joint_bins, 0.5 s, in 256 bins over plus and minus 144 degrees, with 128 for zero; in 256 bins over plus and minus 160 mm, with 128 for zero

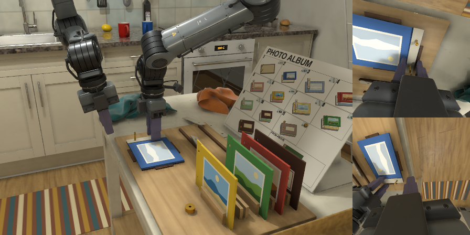R joints -15 -6 -23 105 11 -93 -9, 308 -39 907, -6 20 -98, 33 -92 -21, 0. L joints 51 23 -110 102 -61 -43 94, 230 82 852, 0 0 -100, -94 -34 0, 29. Torso joints 613. Base. Camera 1111 114 1283, -92 4 -40, 4 100 1

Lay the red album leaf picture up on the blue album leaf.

128 128 128 128 128 128 128 0 133 133 132 136 119 131 140 65 127 128 128 128
